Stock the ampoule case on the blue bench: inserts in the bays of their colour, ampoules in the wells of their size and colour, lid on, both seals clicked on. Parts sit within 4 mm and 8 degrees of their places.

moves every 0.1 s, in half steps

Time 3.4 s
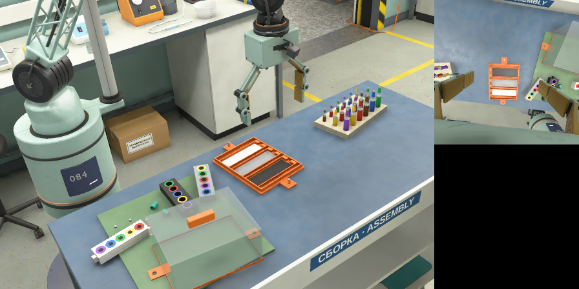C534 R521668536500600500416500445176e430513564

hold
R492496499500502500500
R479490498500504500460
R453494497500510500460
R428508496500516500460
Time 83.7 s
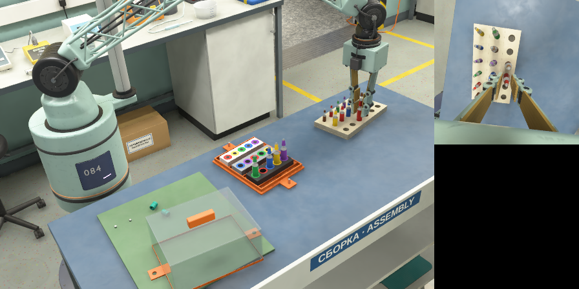C534 R602712607500600500569500427026e498570603

hold
R500500500500498500489
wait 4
R500500500500500500496
hold
hold
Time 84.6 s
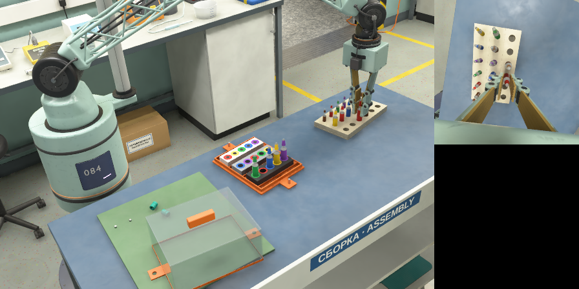C534 R602712607500600500569500428018e498570603

R500482500
R500458500
R497428500
R492414496501502502500
R472416479
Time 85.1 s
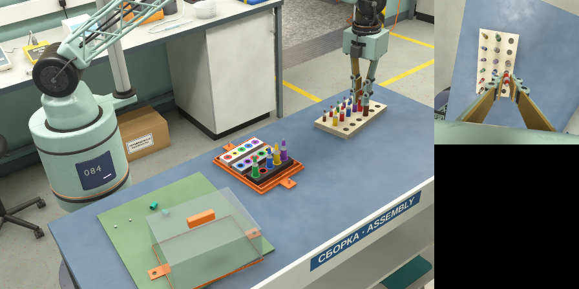C534 R601699607501600500569499428018e494563602

R449434461
R428460446501502502500
R417478437
R413488433500502503500
R411488434498502504500
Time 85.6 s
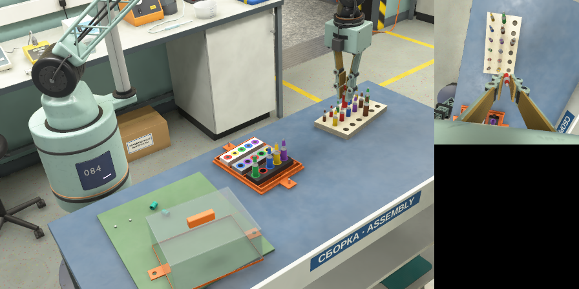C534 R582689592502600501568499427018e479543594

R411488434499502506500
R411488434499502506500
R413488433499504506500
R413488432
R411490434498502504500
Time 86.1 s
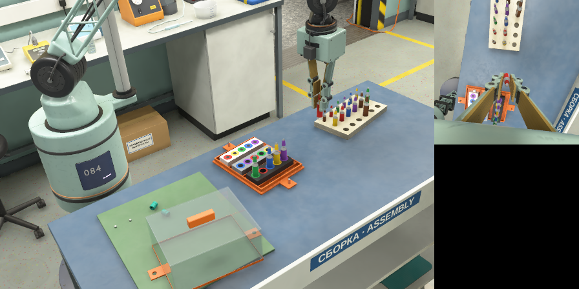C534 R561686576502600501566499425018e464528584

R411490434498502504500
R411488434
R413488432498502504500
R413490433498504504500
R413490433
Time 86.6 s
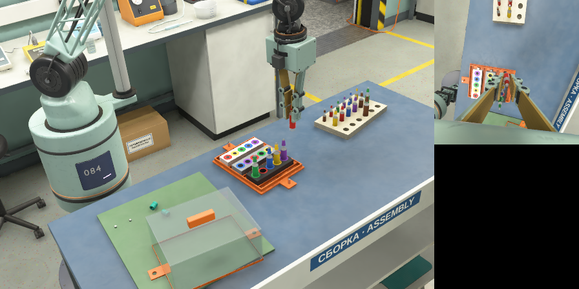C534 R537683558502600501565499424018e449517575

R413490433499502506500
R414496437499502506500
R426516443498502504500
R442540456
R467570472
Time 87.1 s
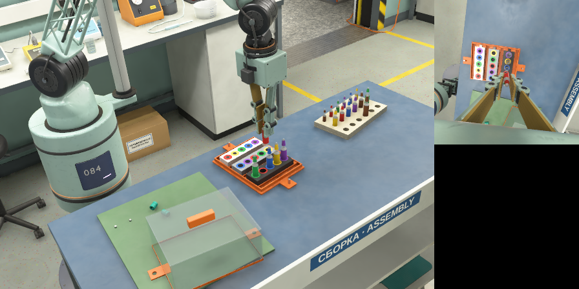C534 R515683542502600501563500422018e439512566

R487588489
R499582498
R500558500
R500532500
R500518500
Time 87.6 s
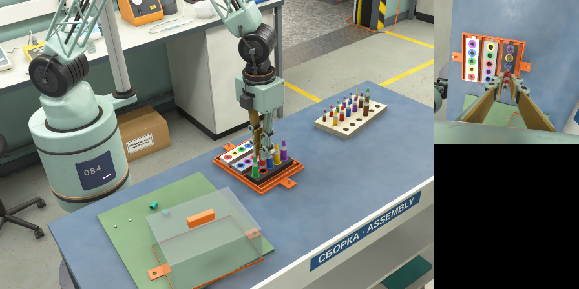C534 R512702540500600500563500422018e450520562

R500506500
hold
hold
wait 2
R499502498
R499508498
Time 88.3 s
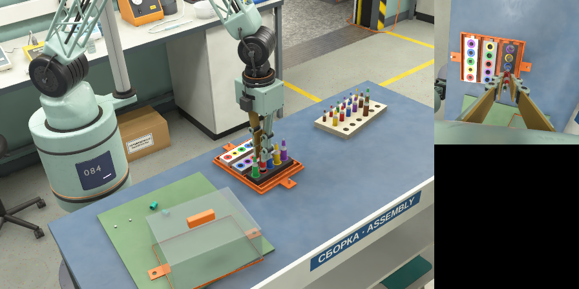C534 R512704539500600500563500422018e450521562

R499510498
R499512498
R499510498
R502512499
R500512500
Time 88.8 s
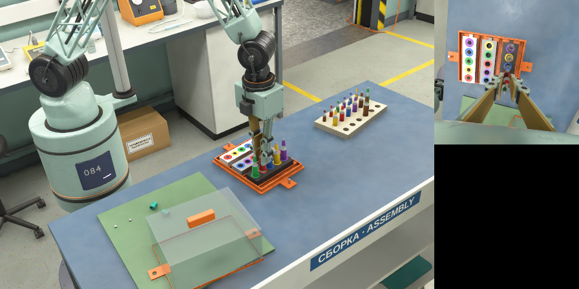C534 R512707539500600500563500422018e452523561

R500512500
R500510500
R500510500
R500512500
R500512500
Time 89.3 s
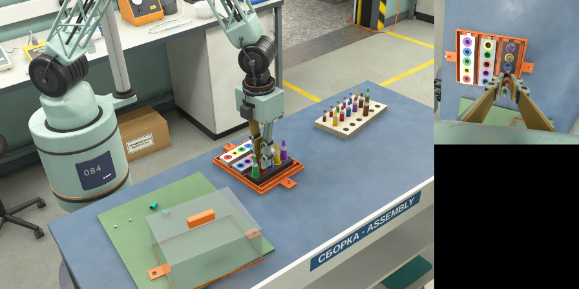C534 R512710539500600500563500422018e454524560

R500508500
hold
R500500500
hold
hold
R500500500500502500510
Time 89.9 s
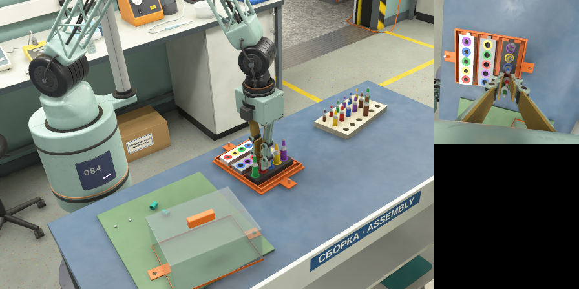C534 R512711539500600500563500422018e455525560

R500500500500502500508
hold
hold
hold
hold
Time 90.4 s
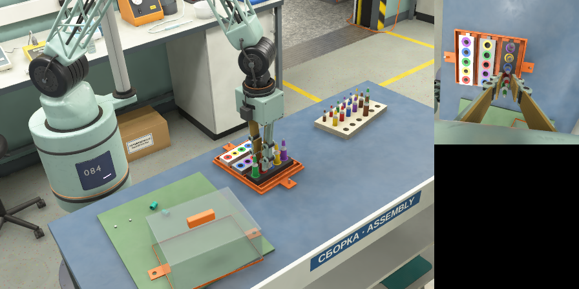C534 R512711539500600500562500422026e455525560

R500492500
R500474500
R504450505500498500500
R513426511500496500500
R528420524500492500497
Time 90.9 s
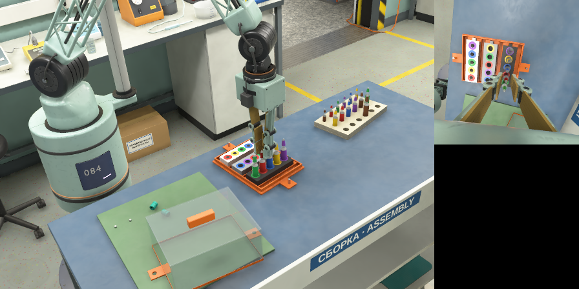C534 R513701540501600500564499423026e449519563

R549432546501488502500
R569452563500484503500
R578472572500480503500
R580486575500478500500
R583496575502478499500
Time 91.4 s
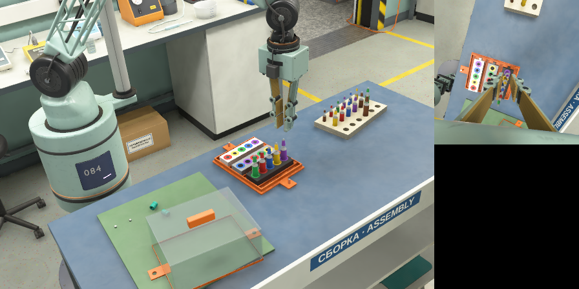C534 R532688558499600499576500435023e451519575

R584500577503480498500
R583502578503480498500
R581502577503478498500
R584502577502478499500
R583504575500480497500
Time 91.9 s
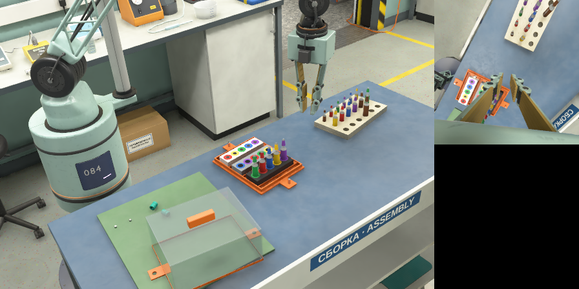C534 R555688578498600499587501451023e464527586

R581504577502478496500
R581502577502478496500
R583504575502478496500
R584504577502480496500
R583504575502480496500
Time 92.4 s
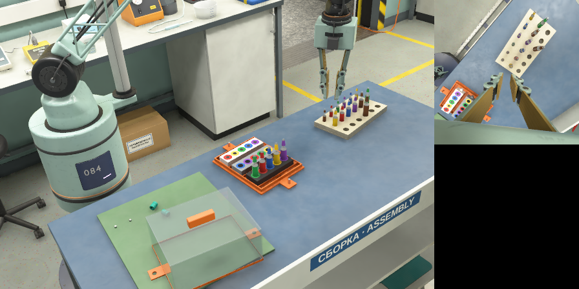C534 R576688599499600499595501469023e476539597

R583504575502478496500
R581508577503478498500
R579510573502480496500
R577518570502482496500
R563524558502484496500
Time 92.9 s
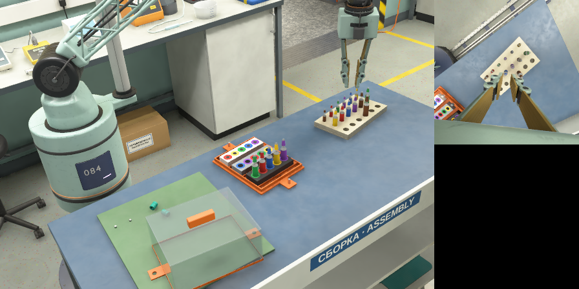C534 R595689617498600499599502486023e490557608

R542532536502490496500
R520530517502494496500
R508522507
R501514502
hold
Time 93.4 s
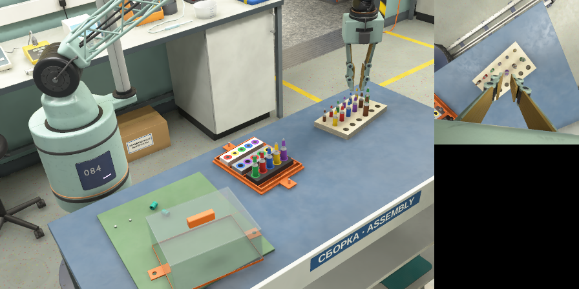C534 R601696622499600500600501491023e494564611

hold
hold
hold
hold
R500516500
R500536500
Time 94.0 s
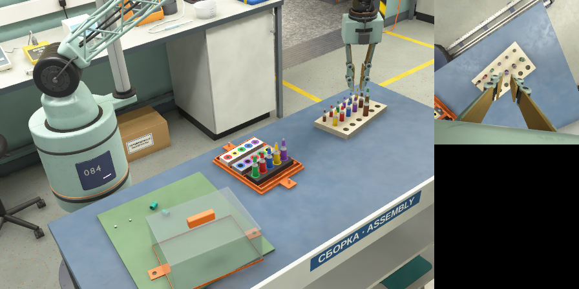C534 R601697622500600500600500491023e494564611

R501562502
R501574502
R501566502
R500548500
R500526500
